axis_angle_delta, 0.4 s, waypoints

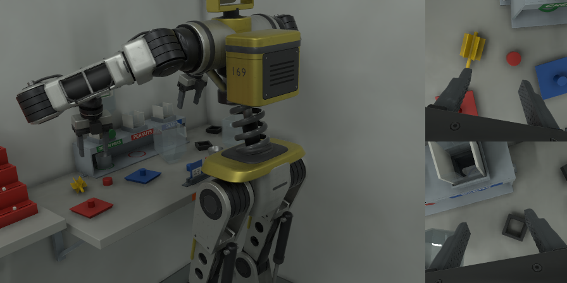R 506 -230 184, 35 2 -94, 5 -100 0, 74. L 430 225 137, 20 -4 -98, -21 -98 0, 64. Base. Camera -812 870 610, 70 -64 -32, -69 -72 -4

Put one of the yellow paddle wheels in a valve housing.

right position: 0.1 0.0 0.0
left position: -1.4 6.1 -4.2; rotation: 0.09 0.47 -0.88 4.0
base: 0.0 0.0 0.0
